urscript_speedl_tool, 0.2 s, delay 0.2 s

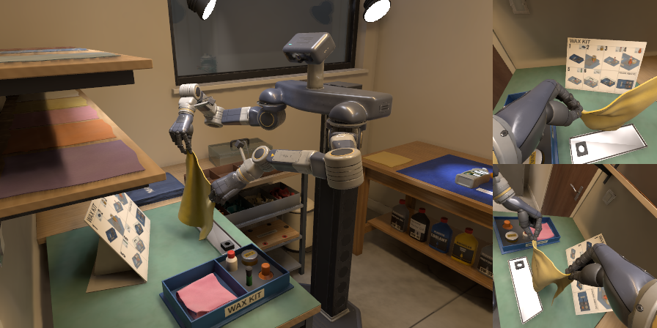R -235 412 1256, 7 100 -5, -32 -3 -95, 0, tips 15 44 125, 27 48 125, 5 49 126, -10 43 56, -22 41 51. L -124 538 1097, -37 80 47, 79 2 61, 0, tips 15 -41 124, 22 -48 125, 7 -47 126, -10 -43 56, -22 -42 51. Base. Camera 1576, -1 35 94, 100 3 0

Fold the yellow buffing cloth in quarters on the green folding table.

speedl(in_tool([-0.020, -0.015, 0.031, -0.02, 0.01, 0.48]), a=5) # right
rq_move(255) # right
set_thumb([0.000, 0.000, 0.000]) # right
set_index([0.000, 0.000, 0.000]) # right
set_middle([0.000, 0.000, 0.000]) # right
set_ring([0.000, 0.000, 0.000]) # right
set_little([0.000, 0.000, 0.000]) # right
speedl(in_tool([0.005, -0.014, -0.055, -0.03, -0.40, 0.12]), a=5) # left
rq_move(255) # left
set_thumb([0.000, 0.000, 0.000]) # left
set_index([0.000, 0.000, 0.000]) # left
set_middle([0.000, 0.000, 0.000]) # left
set_ring([0.000, 0.000, 0.000]) # left
set_little([0.000, 0.000, 0.000]) # left
set_base([0.000, 0.000, 0.00])
